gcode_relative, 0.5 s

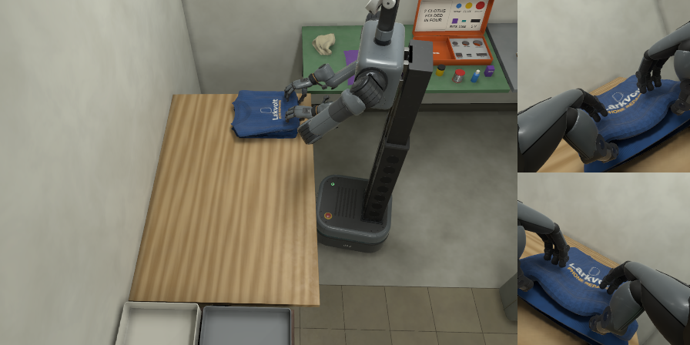R 423 -192 83, 30 30 -90, 91 20 37, 53, tips 17 12 124, 27 81 125, 6 82 124, -16 81 121. L 396 -68 81, 41 -17 -90, -91 -15 -39, 52, tips 17 -12 123, 27 -81 125, 6 -81 124, -16 -81 121. Base. Camera 167 1461 1758, 16 -56 -81, -97 -22 -5

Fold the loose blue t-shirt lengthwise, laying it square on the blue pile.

T1 G91 G1 X-6.9 Y-2.3 Z1.2 A0.6 B0.6 C0.0 S52.9
T2 G91 G1 X-8.0 Y-0.8 Z1.2 A-0.6 B1.1 C0.3 S52.0
